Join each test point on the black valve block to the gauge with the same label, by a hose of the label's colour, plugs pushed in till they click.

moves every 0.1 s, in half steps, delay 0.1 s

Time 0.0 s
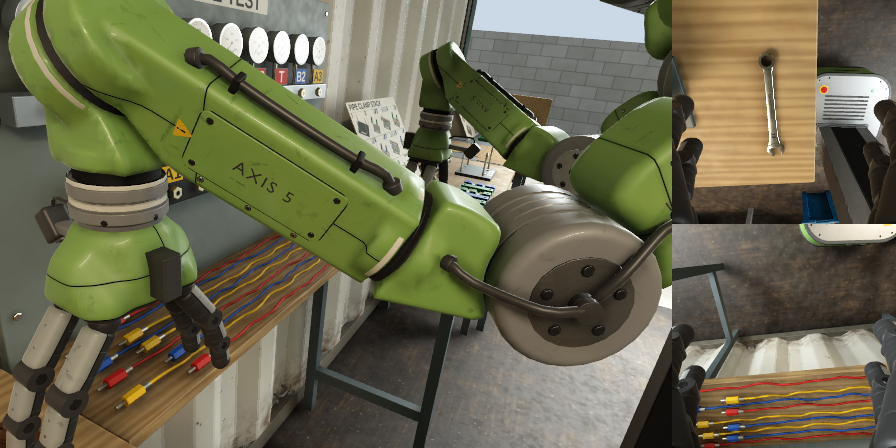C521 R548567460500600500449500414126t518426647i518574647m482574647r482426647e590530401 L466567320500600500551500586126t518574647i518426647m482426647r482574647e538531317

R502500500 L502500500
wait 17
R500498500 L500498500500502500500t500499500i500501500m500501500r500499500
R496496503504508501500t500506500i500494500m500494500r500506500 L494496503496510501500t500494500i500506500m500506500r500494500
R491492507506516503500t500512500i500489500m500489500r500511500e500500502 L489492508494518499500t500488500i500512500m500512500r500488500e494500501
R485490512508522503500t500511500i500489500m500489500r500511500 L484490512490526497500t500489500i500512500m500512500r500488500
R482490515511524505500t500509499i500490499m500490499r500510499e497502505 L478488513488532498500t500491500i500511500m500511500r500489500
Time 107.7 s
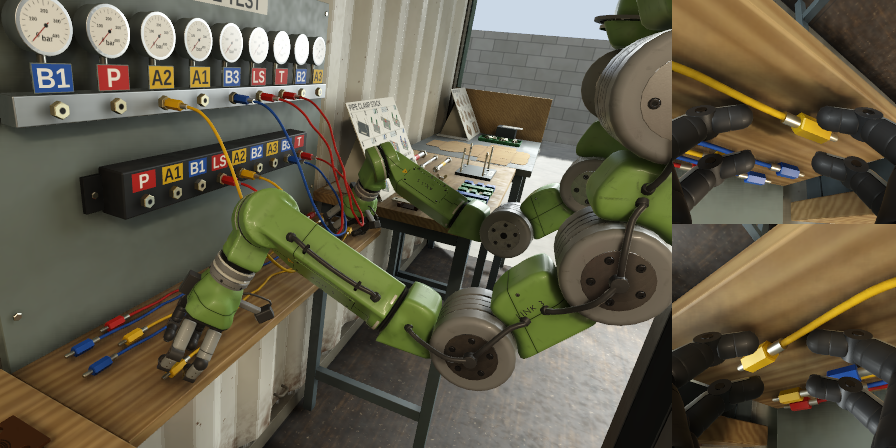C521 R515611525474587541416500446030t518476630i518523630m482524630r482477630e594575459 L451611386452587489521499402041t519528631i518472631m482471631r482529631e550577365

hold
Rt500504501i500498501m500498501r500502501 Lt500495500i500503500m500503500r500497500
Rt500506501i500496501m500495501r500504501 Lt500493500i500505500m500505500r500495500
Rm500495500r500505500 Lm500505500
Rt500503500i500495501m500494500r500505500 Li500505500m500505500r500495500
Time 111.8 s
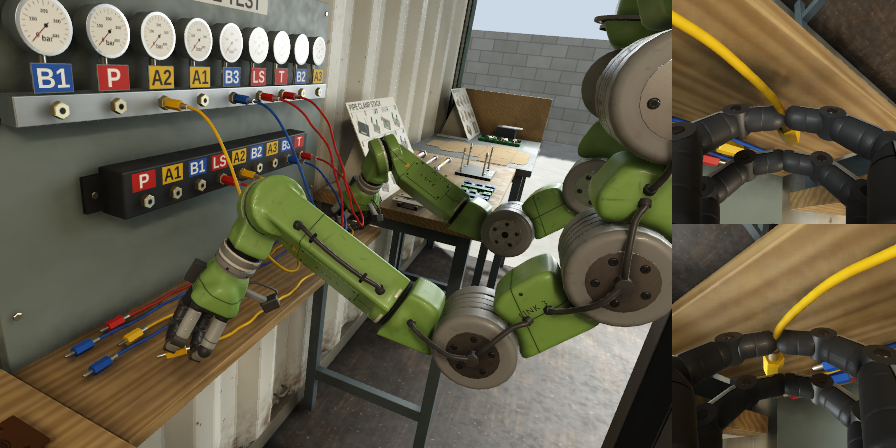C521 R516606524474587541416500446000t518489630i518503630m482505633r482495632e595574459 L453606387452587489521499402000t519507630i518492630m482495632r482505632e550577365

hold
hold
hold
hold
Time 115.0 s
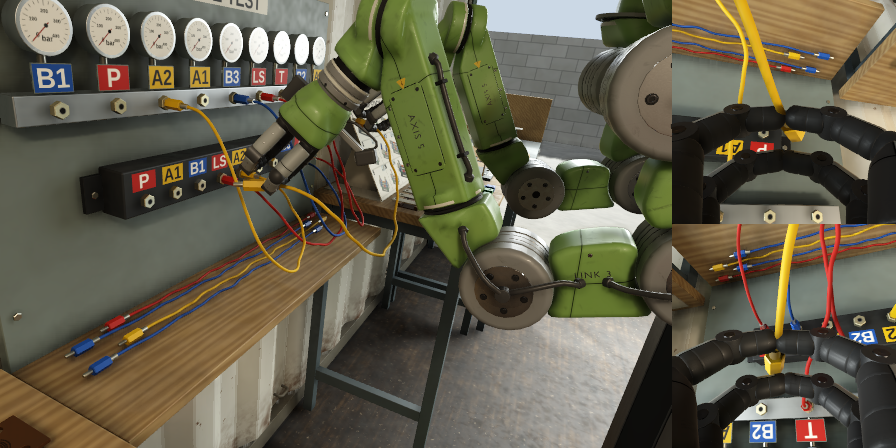C521 R516533480445574538439496421000t519489631i518502631m482505633r482495633e593550448 L479542393441580515476500403000t519508631i518493630m482495632r482505632e554555365

R436474418499486506500t500511493i500484488m500479484r500521485 L501492524500512502500
R437476420499486504500t500512492i500482487m500477483r500523483 L502494526500512500500
R435474420497488505500t500513491i500481485m500475481r500524481 L500494526500512500500
R435476420497488505500 L496496529500512500500
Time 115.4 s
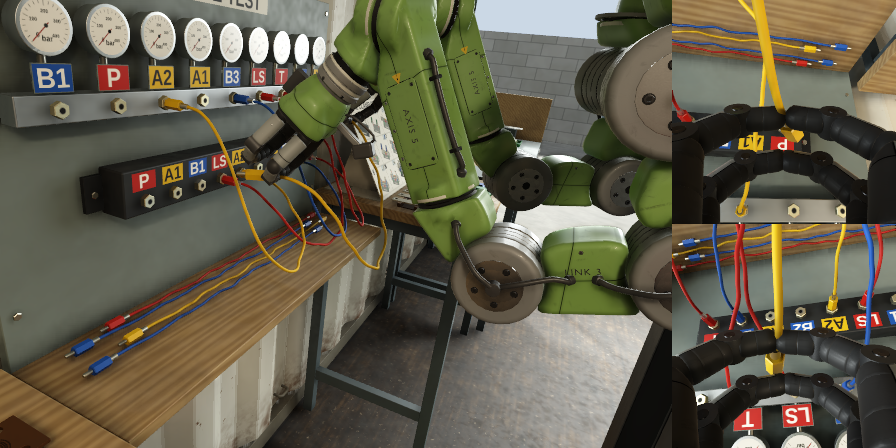C521 R502528462441574532447494416000t519489631i518502630m482505633r482495633e583545443 L478541399442579520467500405000t519508631i518493630m482495632r482505632e553555367

R433476422497488505500 L492500529502510500500
R434478428496488503500 L484504532502510500500
R437482440496488501500 L476510534500510500500
R447488463496492499500 L460524536498508498500
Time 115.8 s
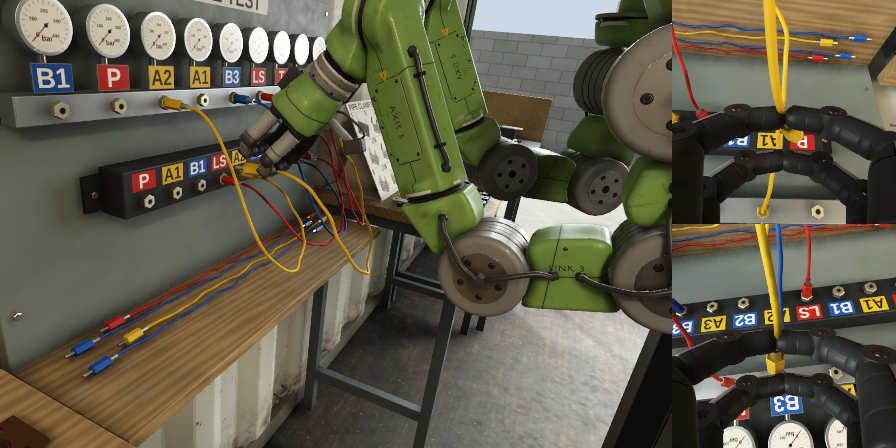C521 R487523446437574526453491412000t519490630i518502630m482505633r482495633e572539436 L476541405444579525460500408000t519507631i518493630m482495632r482505632e549554369

R458494488495494495500 L445536538497504496500
R466500505495496493500e479470511 L440542536499504496500i500510495m500514491
R474504514495498493500 L444544532499504496500t500492495i500511493m500516489r500484490
R480502515495498493500t499512492i500482487m500477483r500523483 L451544527500508498500t500490493i500513491m500518487r500482488
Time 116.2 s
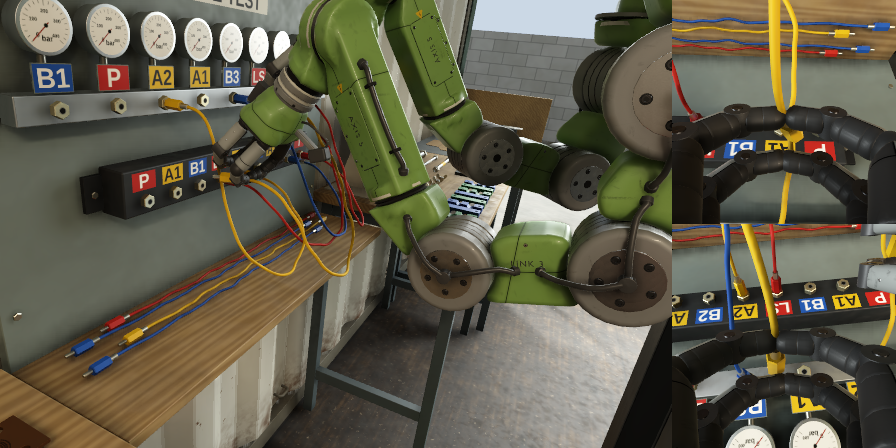C521 R477522441440577521457491410000t519490630i518502630m482505633r482495633e564532435 L465548413448581526456500410000t519508631i518493630m482495632r482505632e541556374

R484500512495498495500t499508495i500487491m500482488r500518488 L459542524500510498500t500489492i500515490m500520486r500481486
R485500510495500495500t500506496i500491494m500485491r500514491 L465540521500512500500t500488492i500517489m500521484r500479485
R487500508497500494500 L470534518500510500500t500487490i500519487m500523482r500477483
R493500507 L485520510500506500500
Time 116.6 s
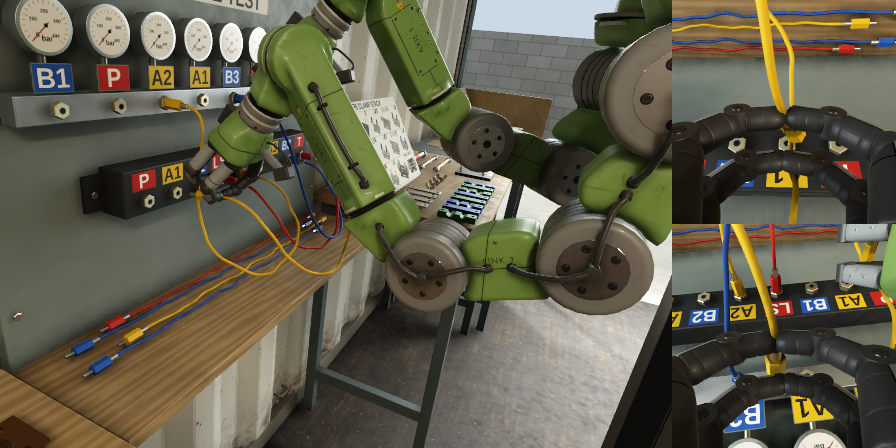C521 R473522443444581518457490410000t518489631i518502630m482505633r482495633e561528437 L455557419452583528450500413000t519507631i518493630m482495632r482505632e535559375

hold
Lt500490493i500514491m500518487r500482488
L504496499t500494496i500509495m500513492r500488492
R504498499
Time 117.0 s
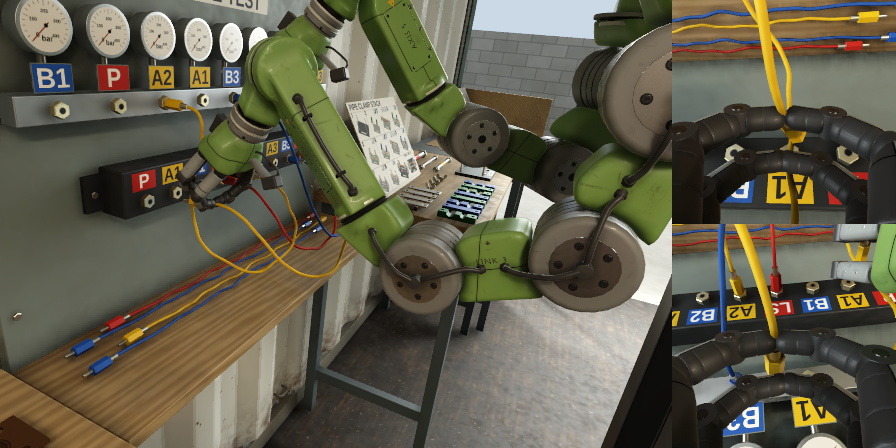C521 R471523444445582517457490410000t519489631i518502630m482505633r482495633e559527438 L453560420453583530448501415000t519507631i518493630m482495632r482505632e534559375

hold
hold
hold
hold
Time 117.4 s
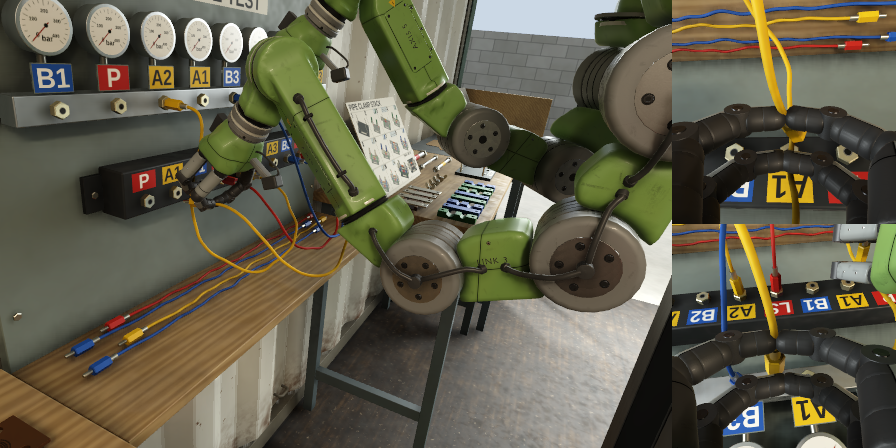C521 R471523444445582517457490410000t519489631i518502630m482505633r482495633e559527438 L453560420453583530448501415000t519508631i518493630m482495632r482505632e534559375

hold
hold
hold
hold
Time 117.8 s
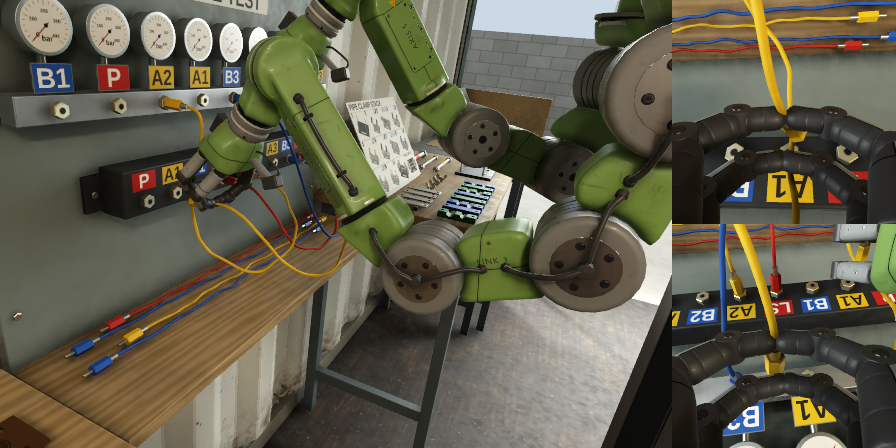C521 R471523444445582517457490410000t519489631i518502630m482505633r482495633e559527438 L453560420452583530448501415000t519507631i518493630m482495632r482505632e534559375

hold
hold
hold
hold
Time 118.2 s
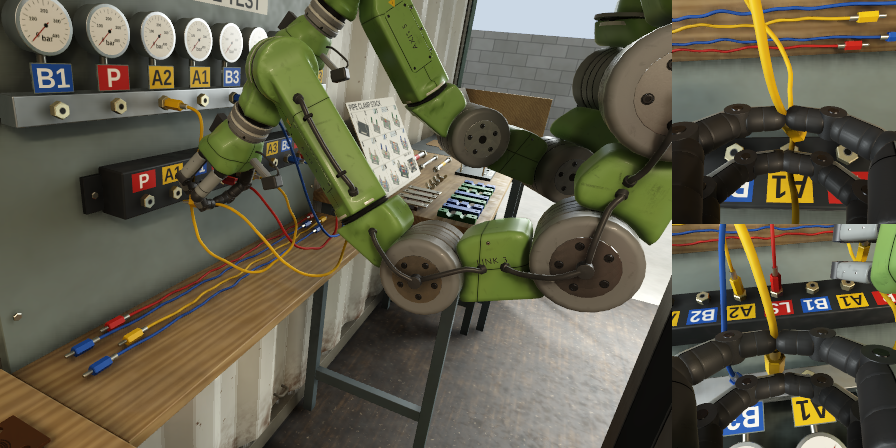C521 R471523444445582517457490410000t519489631i518502630m482505633r482495633e559527438 L453560420452583530448501415000t519507631i518493630m482495632r482505632e534559375

hold
hold
hold
hold
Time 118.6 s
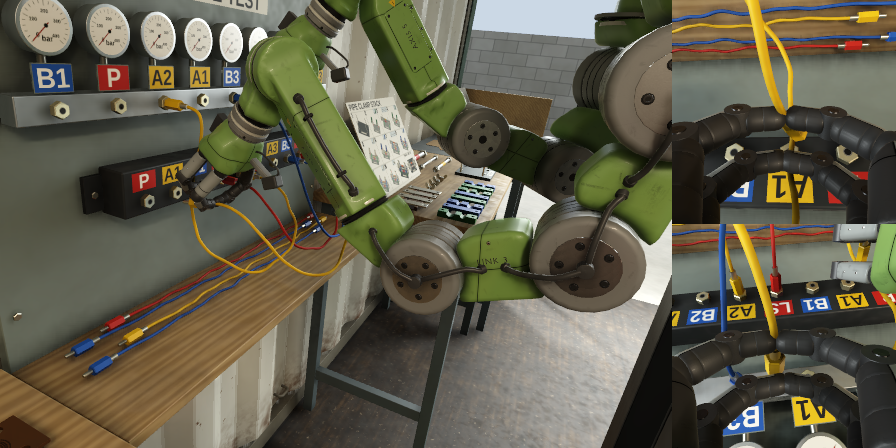C521 R471523444445582517457490410000t519489631i518502630m482505633r482495633e559527438 L453560420452583530448501415000t519508631i518493630m482495632r482505632e534559375

hold
hold
hold
hold
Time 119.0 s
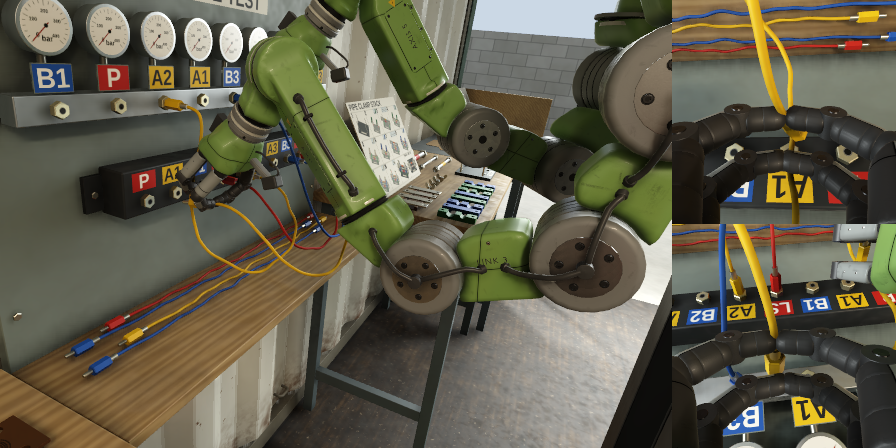C521 R471523444445582517457490410000t519489631i518502630m482505633r482495633e559527438 L453560420452583530448501415000t519508631i518493630m482495632r482505632e534559375

hold
L521488491
L542476480
L561464472t500493496i500509495m500514491r500486492
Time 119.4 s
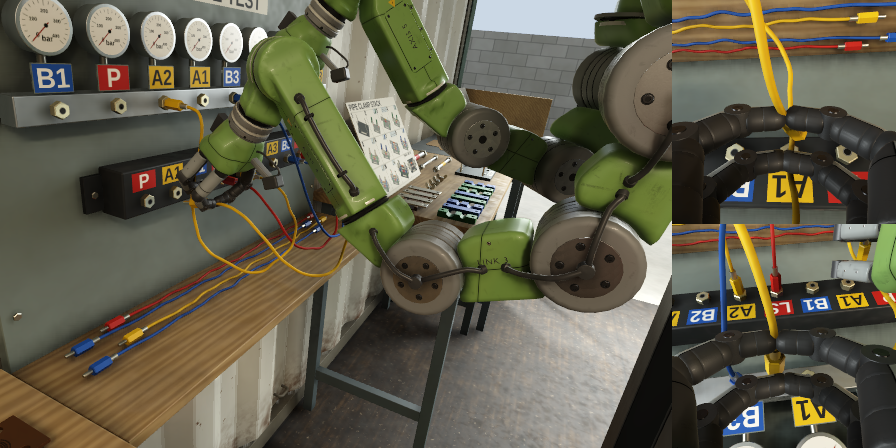C521 R471523444445582517457490410000t519489631i518502630m482505633r482495633e559527438 L454560419452583530448500415000t519507631i518493630m482495632r482505632e535559375

L572458468t500492495i500511494m500516490r500484490
L576454465500496502500t500491494i500513492m500518488r500482488
L574452466501494504500t500489492i500515490m500520486r500480486
L572448466501490504500t500488491i500517488m500521484r500479485
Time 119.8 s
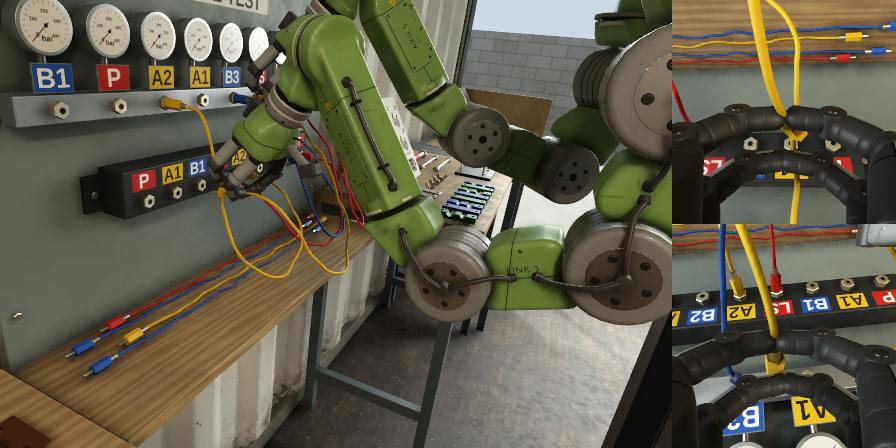C521 R471523444445582517457490410000t519489631i518502630m482505633r482495633e559527438 L468552413451582530449500414000t519507631i518493630m482495632r482505632e543559372

L566448467503488506500t500487490i500519487m500523482r500477483
L541454462503490506500
L512464458501492504500
L477484467t500488492i500517489m500521485r500480486
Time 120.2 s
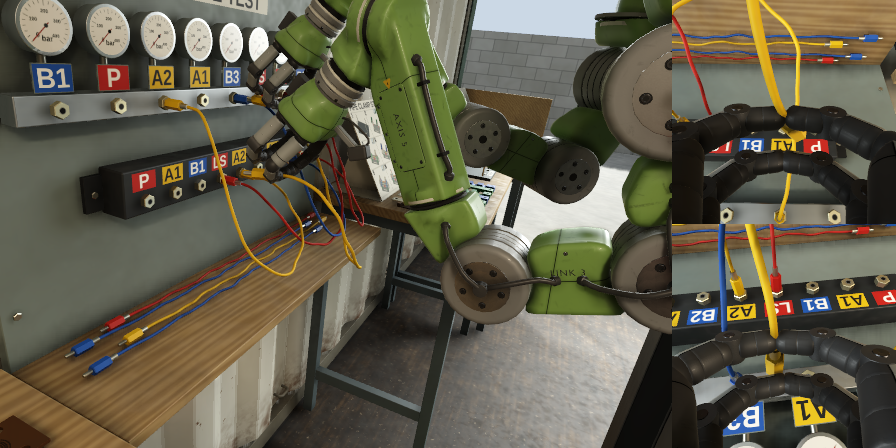C521 R471523444445582517457490410000t519489631i518502630m482505633r482495633e559527438 L480541405445579527455500411000t519507631i518493630m482495632r482505631e551556368

L451506480500498498500t500492495i500511494m500515490r500485491
L434524503497500496500t500494496i500509495m500513492r500487493
L430536520497500496500t500493495m500514491r500486491
L436542533498504498500t500492494i500511493m500516489r500484490
